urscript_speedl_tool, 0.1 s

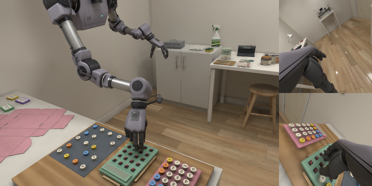R -31 510 628, 1 100 -1, -24 -1 -97, 29, tips 15 25 124, 22 69 126, 5 69 125, -11 40 66, -27 38 59. L 112 386 1453, 0 100 0, -92 0 40, 96, tips 15 12 123, 26 -105 124, 5 -106 125, -16 -106 122, -40 -102 103. Base. Camera 588, -3 42 91, 100 8 0

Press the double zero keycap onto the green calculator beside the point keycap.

speedl(in_tool([-0.014, 0.002, 0.003, 0.02, -0.07, 0.71]), a=5) # right
rq_move(180) # right
set_thumb([0.000, 0.000, 0.000]) # right
set_index([0.000, 0.000, 0.000]) # right
set_middle([0.000, 0.000, 0.000]) # right
set_ring([0.000, 0.000, 0.000]) # right
set_little([0.000, 0.000, 0.000]) # right
speedl(in_tool([0.000, 0.000, 0.000, 0.00, 0.00, 0.00]), a=5) # left
rq_move(0) # left
set_thumb([0.000, 0.000, 0.000]) # left
set_index([0.000, 0.000, 0.000]) # left
set_middle([0.000, 0.000, 0.000]) # left
set_ring([0.000, 0.000, 0.000]) # left
set_little([0.000, 0.000, 0.000]) # left
set_base([0.000, 0.000, 0.00])
